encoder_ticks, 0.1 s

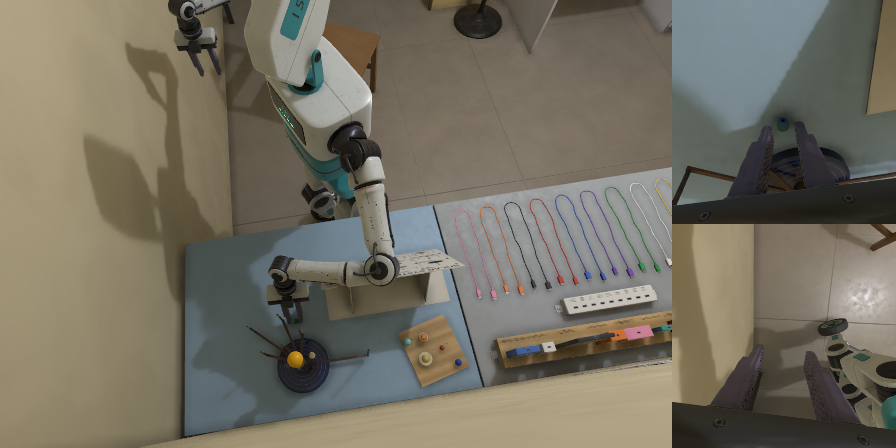R joints 85 110 -65 127 -76 105 -41, 240 -460 301, 0 0 -100, -87 49 0, 52. L joints 40 63 -65 107 -138 84 109, 431 422 34, 17 35 -92, -89 45 0, 28. Torso joints 398. Base. Camera 393 752 1395, -18 -37 -91, -85 53 -5
3016,3301,1306,3498,1183,3240,1580,52,2504,2767,1314,3262,472,3003,3283,28,398,0,0,2048

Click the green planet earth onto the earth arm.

3016,3302,1306,3499,1183,3240,1580,52,2494,2759,1309,3237,461,2979,3277,28,398,0,0,2048
